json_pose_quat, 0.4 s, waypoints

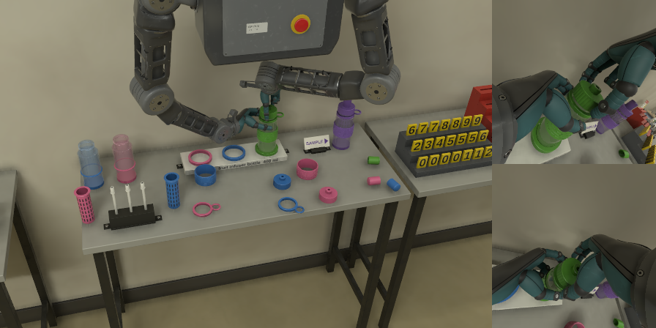R 327 -119 196, -1 -5 -100, 92 -39 1, 72, tips 15 4 124, 24 90 125, 6 90 126, -10 40 66. L 327 -117 146, -12 -94 -31, -99 12 0, 60, tips 15 -9 125, 24 -84 125, 6 -84 125, -10 -43 56. Base. Camera -1210 346 1213, 76 -19 -62, -23 -97 1
{"right": {"position": [0.327, -0.119, 0.196], "rotation": [0.018, 0.833, 0.552, -0.017], "gripper": 0.072, "thumb": [0.015, 0.004, 0.124], "index": [0.024, 0.090, 0.125], "middle": [0.006, 0.090, 0.126], "ring": [-0.010, 0.040, 0.066]}, "left": {"position": [0.327, -0.117, 0.146], "rotation": [0.441, 0.537, -0.605, 0.389], "gripper": 0.060, "thumb": [0.015, -0.009, 0.125], "index": [0.024, -0.084, 0.125], "middle": [0.006, -0.084, 0.125], "ring": [-0.010, -0.043, 0.056]}, "base": [0.000, 0.000, 0.000]}

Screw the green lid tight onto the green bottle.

{"right": {"position": [0.328, -0.119, 0.196], "rotation": [0.017, 0.684, 0.729, -0.009], "gripper": 0.060, "thumb": [0.015, 0.010, 0.124], "index": [0.024, 0.084, 0.125], "middle": [0.006, 0.084, 0.126]}, "left": {"position": [0.328, -0.117, 0.146], "gripper": 0.045, "thumb": [0.018, -0.050, 0.115], "index": [0.022, -0.063, 0.123], "middle": [0.006, -0.063, 0.120]}}
